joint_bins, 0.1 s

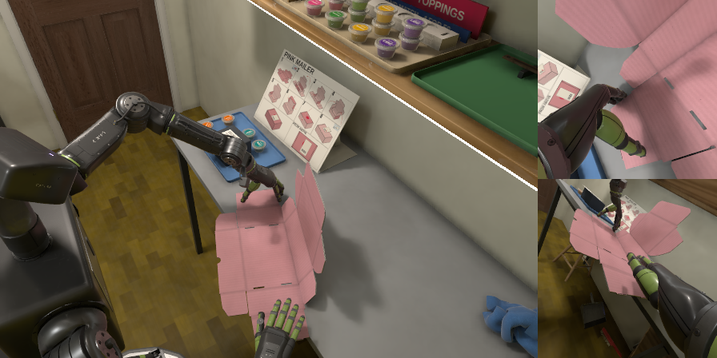R joints 24 82 -57 125 35 -7 29, 401 -223 801, 32 28 -91, 67 61 42, 30, tips 55 104 74, 27 143 97, 4 154 102, -17 145 98, -40 123 85. L joints 102 34 -125 79 87 -39 31, 606 208 822, -10 10 -99, -94 31 13, 96, tips 16 13 123, 21 -106 124, 4 -107 125, -13 -107 122, -28 -105 102. Torso joints 347. Base. Camera 165 -611 1775, 36 64 -68, 87 -50 0

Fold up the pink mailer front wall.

128 128 128 128 128 128 128 79 128 128 128 128 128 128 128 128 128 128 128 128 128 128 128 128 134 131 141 111 119 152 255 128 128 128 128 128 128 128 128 128 128 128 128 128 128 128 129 128 128 128
